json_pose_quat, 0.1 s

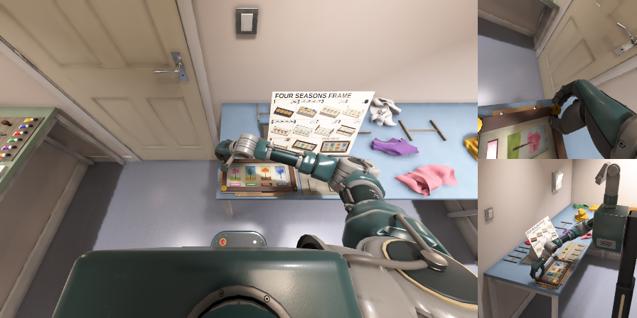R 463 62 835, 0 0 -100, 61 80 0, 29, tips 15 25 125, 23 69 126, 6 69 125, -10 40 65, -22 40 58. Base. Head 0 62. Camera 118 -3 1493, 47 0 -88, 0 -100 0
{"arm": {"position": [0.463, 0.062, 0.835], "rotation": [0.000, -0.320, -0.947, 0.002], "gripper": 0.029, "thumb": [0.015, 0.025, 0.125], "index": [0.023, 0.069, 0.126], "middle": [0.006, 0.069, 0.125], "ring": [-0.010, 0.040, 0.065], "little": [-0.022, 0.040, 0.058]}, "base": [0.000, 0.000, 0.000], "head": [0.001, 1.081]}

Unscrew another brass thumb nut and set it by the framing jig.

{"arm": {"position": [0.464, 0.064, 0.836], "rotation": [-0.003, -0.520, -0.854, 0.000], "gripper": 0.028, "ring": [-0.010, 0.040, 0.066], "little": [-0.022, 0.040, 0.059]}}
